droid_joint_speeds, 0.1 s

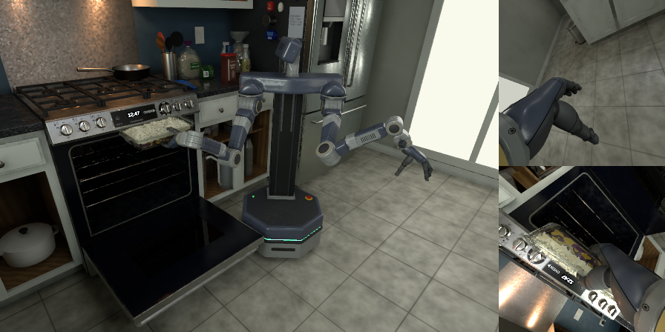R joints 27 48 4 74 -89 -110 -124, 302 -587 847, -63 -68 38, -33 -21 -92, 49, tips 16 47 121, 21 111 122, 3 111 124, -15 108 121, -28 104 102. L joints -8 62 54 93 -63 -86 7, 469 493 729, 0 0 -100, -28 -96 0, 96, tips 15 12 123, 21 -106 124, 4 -106 125, -13 -107 122, -28 -104 102. Torso joints 294. Camera 1657 -189 1358, -89 -1 -45, -2 100 2

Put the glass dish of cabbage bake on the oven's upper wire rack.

[-0.01, 0.01, 0.01, -0.04, 0.01, 0.00, 0.04, 0.64, 0.000, 0.000, 0.000, 0.000, 0.000, 0.000, 0.000, 0.000, 0.000, 0.000, 0.000, 0.000, 0.000, 0.000, 0.000, 0.01, -0.05, -0.03, 0.02, 0.04, -0.02, 0.02, 0.00, 0.000, 0.000, 0.000, 0.000, 0.000, 0.000, 0.000, 0.000, 0.000, 0.000, 0.000, 0.000, 0.000, 0.000, 0.000, -0.076]
